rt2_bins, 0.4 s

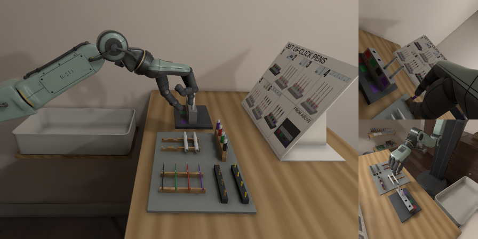R 716 102 943, 38 -9 -92, 91 24 35, 7, tips 20 37 149, 21 75 150, 8 52 89, -13 49 80. Camera 544 -578 1225, 20 88 -43, 98 -21 3

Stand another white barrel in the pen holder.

0 124 101 113 173 152 103 239 128 128 128 128 128 128 128 128 128 128 128 128
